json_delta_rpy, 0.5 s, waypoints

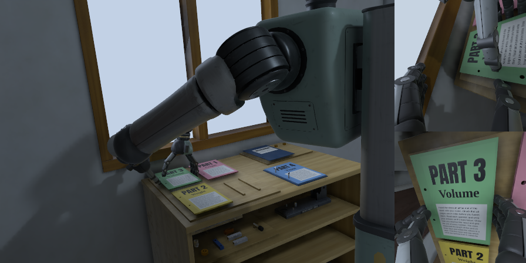R 710 -39 43, 7 21 -98, -30 -93 -22, 119, tips 0 -68 145, 23 69 146, 0 69 145, -23 70 146. L 787 57 81, 51 -67 -54, -72 1 -69, 126, tips 0 76 144, 23 -74 147, 0 -74 147, -23 -74 147. Base. Camera -289 700 495, 74 -64 -22, -67 -74 -10

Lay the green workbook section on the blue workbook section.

{"right": {"position": {"x": -1.6, "y": 4.2, "z": 12.0}, "rotation": {"roll": 1.0, "pitch": -0.7, "yaw": 0.4}, "grip": 0.82, "thumb": {"thumb_x": 0.0, "thumb_y": -0.8, "thumb_z": 0.5}, "index": {"index_x": 0.0, "index_y": -6.3, "index_z": 2.0}, "middle": {"middle_x": 0.0, "middle_y": -8.5, "middle_z": 2.0}, "ring": {"ring_x": 0.0, "ring_y": -10.5, "ring_z": 2.2}}, "left": {"position": {"x": -1.2, "y": -4.3, "z": 10.0}, "rotation": {"roll": -0.3, "pitch": -0.3, "yaw": 0.5}, "thumb": {"thumb_x": 0.0, "thumb_y": 0.0, "thumb_z": 1.0}}, "base": {"forward": 0.1, "left": 0.2, "turn_left": 0.0}}
